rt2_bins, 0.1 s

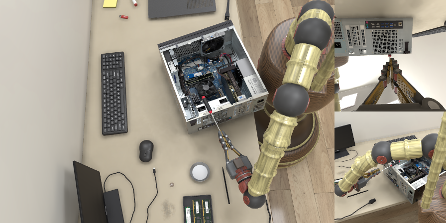R 312 441 181, 56 -83 -5, 83 56 -1, 0. Camera 274 943 1541, 19 -38 -90, -97 -21 -12

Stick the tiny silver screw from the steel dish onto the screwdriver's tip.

0 127 129 128 128 128 128 255
